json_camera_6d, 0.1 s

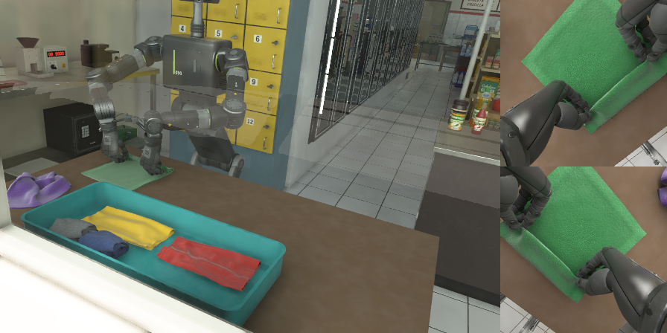R -513 -38 1650, 27 44 86, -22 89 -39, 0, tips 16 37 125, 22 51 126, 6 51 125, -13 47 122, -28 49 109. L -364 5 1584, 27 44 86, 54 -80 24, 1, tips 16 -36 125, 21 -51 126, 5 -52 125, -12 -47 122, -27 -49 109. Base. Camera 1463, 9 -92 -38
{"right": {"position": [-0.513, -0.038, 1.650], "rotation": [0.938, 0.087, -0.335, -0.222, 0.893, -0.391], "gripper": 0.000, "thumb": [0.016, 0.037, 0.125], "index": [0.022, 0.051, 0.126], "middle": [0.006, 0.051, 0.125], "ring": [-0.013, 0.047, 0.122], "little": [-0.028, 0.049, 0.109]}, "left": {"position": [-0.364, 0.005, 1.584], "rotation": [-0.795, -0.402, 0.455, 0.545, -0.803, 0.242], "gripper": 0.001, "thumb": [0.016, -0.036, 0.125], "index": [0.021, -0.051, 0.126], "middle": [0.005, -0.052, 0.125], "ring": [-0.012, -0.047, 0.122], "little": [-0.027, -0.049, 0.109]}, "base": [0.000, 0.000, 0.000]}

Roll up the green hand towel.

{"right": {"position": [-0.513, -0.039, 1.649], "rotation": [0.941, 0.084, -0.328, -0.216, 0.895, -0.391], "gripper": 0.000, "thumb": [0.017, 0.050, 0.119], "index": [0.021, 0.052, 0.125], "middle": [0.004, 0.056, 0.124], "ring": [-0.014, 0.058, 0.123], "little": [-0.030, 0.061, 0.111]}, "left": {"position": [-0.364, 0.004, 1.583], "rotation": [-0.798, -0.407, 0.444, 0.544, -0.804, 0.239], "gripper": 0.000, "thumb": [0.017, -0.051, 0.118], "index": [0.021, -0.050, 0.124], "middle": [0.004, -0.058, 0.124], "ring": [-0.013, -0.058, 0.123], "little": [-0.029, -0.058, 0.110]}, "base": [0.000, 0.000, 0.000]}
